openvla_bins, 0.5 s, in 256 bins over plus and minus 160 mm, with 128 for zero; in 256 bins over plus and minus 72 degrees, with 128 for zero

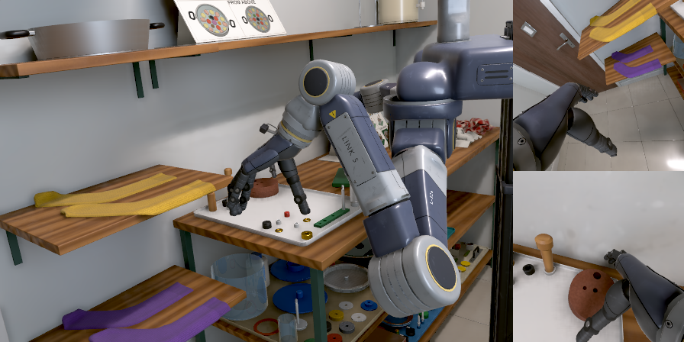R 17 11 1744, -15 98 11, -59 -18 79, 96, tips 17 -32 111, 21 125 111, 4 125 113, -13 126 109, -29 121 89. L 26 62 821, 10 96 27, 93 1 -37, 96, tips 15 12 123, 21 -106 124, 4 -106 125, -13 -107 122, -28 -104 102. Base. Camera 567, -9 -96 -27

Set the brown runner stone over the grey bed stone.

130 150 134 128 128 128 255 128 128 128 128 128 128 128 128 128 128 128 128 128 128 128 128 128 128 128 128 128 255 128 128 128 128 128 128 128 128 128 128 128 128 128 128 128 128 128 128
